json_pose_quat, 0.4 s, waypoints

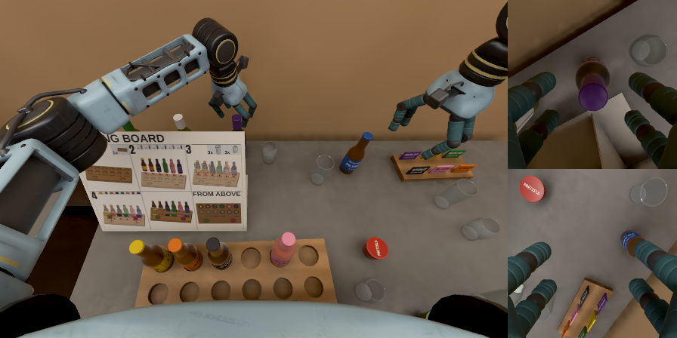R 423 -332 1124, -5 10 -99, 87 49 1, 66, tips 18 -41 131, 19 41 131, -19 41 131, -19 -41 131. L 593 51 1024, 17 -10 -98, -50 -87 0, 58, tips 19 37 131, 19 -37 131, -19 -37 131, -19 37 131. Base. Head 0 57. Camera 124 -2 1468, 54 0 -84, 0 -100 0
{"right": {"position": [0.423, -0.332, 1.124], "rotation": [0.047, -0.505, -0.861, -0.033], "gripper": 0.066, "thumb": [0.018, -0.041, 0.131], "index": [0.019, 0.041, 0.131], "middle": [-0.019, 0.041, 0.131], "ring": [-0.019, -0.041, 0.131]}, "left": {"position": [0.593, 0.051, 1.024], "rotation": [0.026, 0.961, -0.258, 0.096], "gripper": 0.058, "thumb": [0.019, 0.037, 0.131], "index": [0.019, -0.037, 0.131], "middle": [-0.019, -0.037, 0.131], "ring": [-0.019, 0.037, 0.131]}, "base": [0.000, 0.000, 0.000], "head": [0.002, 0.999]}

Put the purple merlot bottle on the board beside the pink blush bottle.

{"right": {"position": [0.423, -0.331, 1.124], "rotation": [0.047, -0.505, -0.861, -0.032]}, "left": {"position": [0.592, 0.051, 0.953], "rotation": [0.027, 0.961, -0.258, 0.092], "gripper": 0.044, "thumb": [0.019, 0.029, 0.131], "index": [0.019, -0.030, 0.131], "middle": [-0.019, -0.030, 0.131], "ring": [-0.019, 0.030, 0.131]}, "head": [0.003, 0.999]}
